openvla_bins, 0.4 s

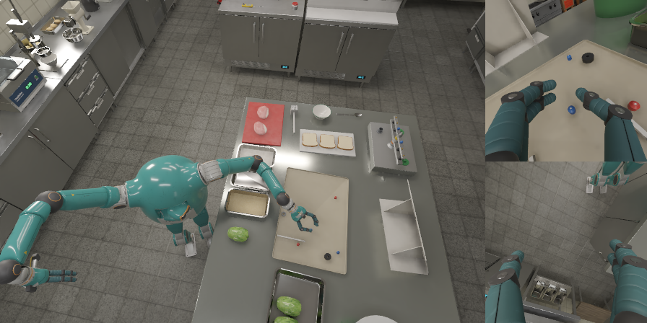R -731 468 1024, 3 53 85, 96 -26 13, 126, tips 0 -75 146, 12 74 147, -12 74 147. L 390 365 1479, 72 68 14, -67 74 -7, 29, tips 0 23 145, 12 -23 146, -12 -23 147. Base. Camera 1540, -3 -53 -85

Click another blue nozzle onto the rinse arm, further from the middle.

128 128 128 128 128 128 255 128 128 128 128 128 128 128 128 128 128 126 126 128 128 128 60 128 128 128 128 128 128 128 128 128 128 128 128
